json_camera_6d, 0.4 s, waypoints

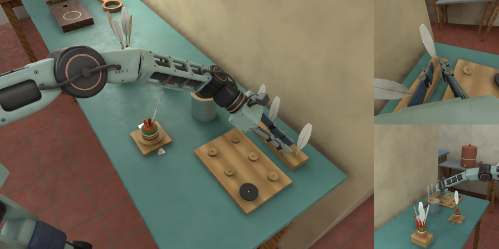R 281 57 787, 77 61 21, -35 67 -65, 21. Base. Camera 693, 0 -66 -75
{"arm": {"position": [0.281, 0.057, 0.787], "rotation": [0.534, -0.426, -0.731, -0.354, 0.672, -0.650], "gripper": 0.021}, "base": [0.000, 0.000, 0.000]}

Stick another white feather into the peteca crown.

{"arm": {"position": [0.300, 0.069, 0.790], "rotation": [0.543, -0.442, -0.714, -0.345, 0.658, -0.669], "gripper": 0.015}, "base": [0.000, 0.000, 0.000]}
